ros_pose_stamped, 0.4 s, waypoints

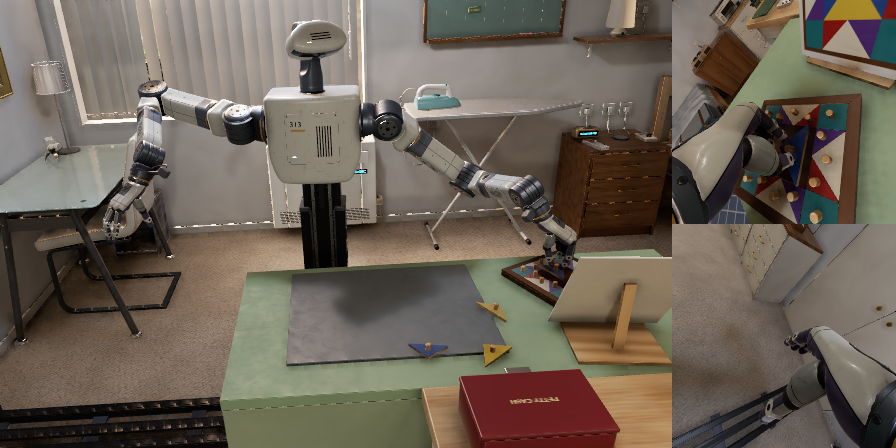R 320 -519 1021, 0 0 -100, 77 -64 0, 96, tips 15 -12 123, 21 106 124, 4 106 125, -13 107 122, -28 104 102. L 374 679 918, 0 -1 -100, -36 -93 1, 2, tips 15 -34 124, 17 -57 126, 6 -44 71, -10 -40 63, -21 -39 57. Base. Camera 1745 164 1684, -91 -6 -42, -4 100 -4
right_pose: {position: {x: 0.3201, y: -0.5192, z: 1.0213}, orientation: {x: -0.905, y: -0.425, z: -0.002, w: 0.000}}
right_gripper: {position: 0.0960}
right_thumb: {thumb_x: 0.0149, thumb_y: -0.0121, thumb_z: 0.1231}
right_index: {index_x: 0.0211, index_y: 0.1057, index_z: 0.1242}
right_middle: {middle_x: 0.0040, middle_y: 0.1063, middle_z: 0.1253}
right_ring: {ring_x: -0.0125, ring_y: 0.1067, ring_z: 0.1216}
right_little: {little_x: -0.0281, little_y: 0.1044, little_z: 0.1022}
left_pose: {position: {x: 0.3740, y: 0.6789, z: 0.9177}, orientation: {x: 0.983, y: -0.183, z: -0.001, w: 0.006}}
left_gripper: {position: 0.0015}
left_thumb: {thumb_x: 0.0153, thumb_y: -0.0340, thumb_z: 0.1244}
left_index: {index_x: 0.0166, index_y: -0.0574, index_z: 0.1259}
left_middle: {middle_x: 0.0063, middle_y: -0.0437, middle_z: 0.0713}
left_ring: {ring_x: -0.0096, ring_y: -0.0403, ring_z: 0.0633}
left_little: {little_x: -0.0210, little_y: -0.0394, little_z: 0.0573}
base: {forward: 0.0000, left: 0.0000, turn_left: 0.000}

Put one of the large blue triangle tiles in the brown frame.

right_pose: {position: {x: 0.3204, y: -0.5195, z: 1.0211}, orientation: {x: -0.905, y: -0.425, z: -0.001, w: 0.000}}
left_pose: {position: {x: 0.3738, y: 0.6796, z: 0.9040}, orientation: {x: 0.983, y: -0.183, z: -0.002, w: 0.003}}
left_gripper: {position: 0.0000}
left_thumb: {thumb_x: 0.0158, thumb_y: -0.0383, thumb_z: 0.1234}
left_index: {index_x: 0.0162, index_y: -0.0539, index_z: 0.1245}
left_middle: {middle_x: 0.0063, middle_y: -0.0436, middle_z: 0.0722}
left_ring: {ring_x: -0.0096, ring_y: -0.0404, ring_z: 0.0637}
left_little: {little_x: -0.0208, little_y: -0.0394, little_z: 0.0578}
base: {forward: 0.0001, left: -0.0003, turn_left: 0.000}
